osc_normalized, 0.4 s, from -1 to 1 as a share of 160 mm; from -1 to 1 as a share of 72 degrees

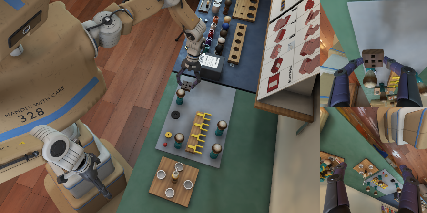R 325 1 273, 6 21 -98, -97 25 0, 126, tips 0 -74 146, 0 74 147. L 147 607 73, 16 -26 -95, 86 51 0, 42, tips 0 29 146, 0 -30 146. Base. Camera 661 -63 1151, -39 38 -84, 66 75 2

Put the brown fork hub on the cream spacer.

[0.000, 0.000, 0.000, 0.000, 0.000, 0.000, -1.00, 0.000, 0.000, 0.000, 0.000, 0.000, 0.000, 0.162, -0.197, 0.451, -0.001, -0.005, -0.004, 0.56, 0.000, 0.000, 0.000, 0.000, 0.000, 0.000, 0.000, 0.000, 0.000]
